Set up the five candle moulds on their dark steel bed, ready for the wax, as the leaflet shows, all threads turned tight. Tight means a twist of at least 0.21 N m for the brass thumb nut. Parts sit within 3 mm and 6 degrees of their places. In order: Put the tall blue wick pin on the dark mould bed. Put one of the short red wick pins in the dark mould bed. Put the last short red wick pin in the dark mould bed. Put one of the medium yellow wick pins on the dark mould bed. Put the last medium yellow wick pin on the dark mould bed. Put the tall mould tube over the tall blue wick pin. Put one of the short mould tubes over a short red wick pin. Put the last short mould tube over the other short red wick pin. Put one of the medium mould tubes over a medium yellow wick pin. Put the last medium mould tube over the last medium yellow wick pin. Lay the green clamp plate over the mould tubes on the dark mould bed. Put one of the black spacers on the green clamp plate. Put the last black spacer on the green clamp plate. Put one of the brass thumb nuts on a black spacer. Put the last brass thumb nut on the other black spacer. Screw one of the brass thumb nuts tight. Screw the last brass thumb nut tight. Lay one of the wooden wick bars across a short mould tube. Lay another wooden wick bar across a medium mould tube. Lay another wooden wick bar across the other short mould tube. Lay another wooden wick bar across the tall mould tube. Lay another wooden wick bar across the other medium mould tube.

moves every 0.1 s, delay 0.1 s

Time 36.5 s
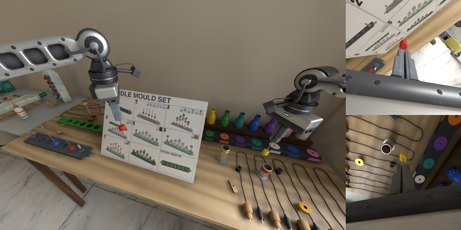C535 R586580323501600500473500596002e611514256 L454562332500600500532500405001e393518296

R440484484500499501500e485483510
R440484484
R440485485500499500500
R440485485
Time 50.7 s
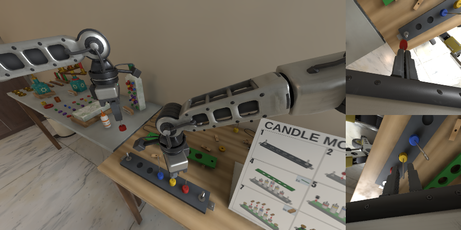C535 R500596304500600500471500596018e562511284 L455562332500600500532500405001e393518296

R500482500 L506513494
R502468500 L511524490500501500500
R506457499 L516534486500502500500
R520458496 L519539483
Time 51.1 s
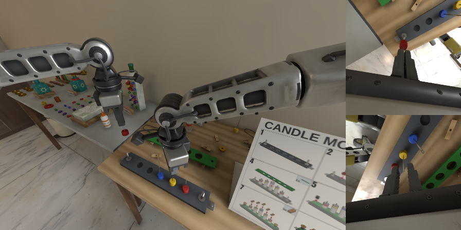C535 R500588304500600501471499596018e563507282 L457568330500600500532500405001e393520297

R534468494e534480482 L519540482500501500500
R545482493e541487480 L516540486500501500500
R551494491499500500500e545495479 L510538490500501499500
R552500491 L505529495
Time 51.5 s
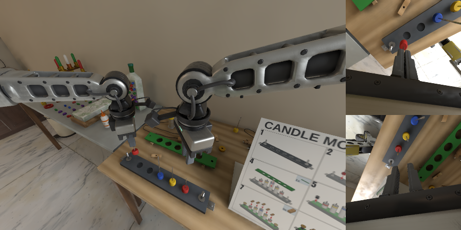C535 R513574302500600501471499596018e577499274 L465586323499600500530500405001e397523302

R549501491 L502519499
R537502493 L500509500
R522503496
R510502498 L500500500
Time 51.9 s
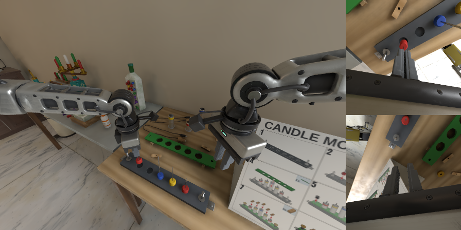C535 R532574298500600500471500596018e595500264 L466596322500600500529500404001e398526303

hold
hold
hold
L499506500
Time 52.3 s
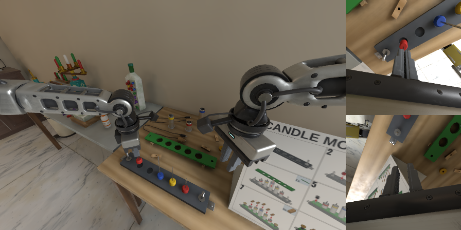C535 R536574297500600500471500596018e597500263 L466596321500600500529500404001e398526303

L498511500
L499512500
L500510500e502499502
L500509500
